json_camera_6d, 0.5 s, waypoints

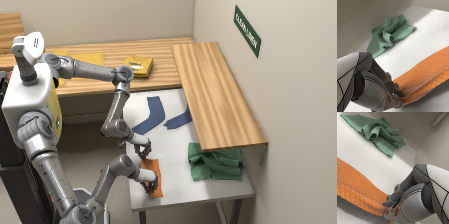R -92 359 1710, 2 76 65, 99 -12 10, 0, tips 17 40 135, 26 53 135, 6 54 136, -11 51 131. L -129 227 1868, 3 76 65, -99 12 -10, 0, tips 17 -42 135, 25 -54 136, 6 -55 135, -11 -51 132. Base. Camera 2194, 0 -76 -64
{"right": {"position": [-0.092, 0.359, 1.710], "rotation": [-0.156, -0.639, 0.753, 0.987, -0.119, 0.104], "gripper": 0.000, "thumb": [0.017, 0.040, 0.135], "index": [0.026, 0.053, 0.135], "middle": [0.006, 0.054, 0.136], "ring": [-0.011, 0.051, 0.131]}, "left": {"position": [-0.129, 0.227, 1.868], "rotation": [0.157, 0.638, -0.754, -0.987, 0.122, -0.103], "gripper": 0.000, "thumb": [0.017, -0.042, 0.135], "index": [0.025, -0.054, 0.136], "middle": [0.006, -0.055, 0.135], "ring": [-0.011, -0.051, 0.132]}, "base": [0.000, 0.000, 0.000]}

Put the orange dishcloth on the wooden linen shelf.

{"right": {"position": [-0.105, 0.380, 1.724], "rotation": [-0.157, -0.640, 0.753, 0.987, -0.119, 0.104], "gripper": 0.000, "thumb": [0.019, 0.065, 0.126], "index": [0.022, 0.040, 0.130], "middle": [0.006, 0.047, 0.132], "ring": [-0.011, 0.051, 0.131]}, "left": {"position": [-0.145, 0.250, 1.883], "rotation": [0.158, 0.638, -0.754, -0.987, 0.123, -0.103], "gripper": 0.000, "thumb": [0.020, -0.067, 0.126], "index": [0.022, -0.041, 0.130], "middle": [0.006, -0.049, 0.132], "ring": [-0.011, -0.052, 0.131]}, "base": [0.000, 0.000, 0.000]}
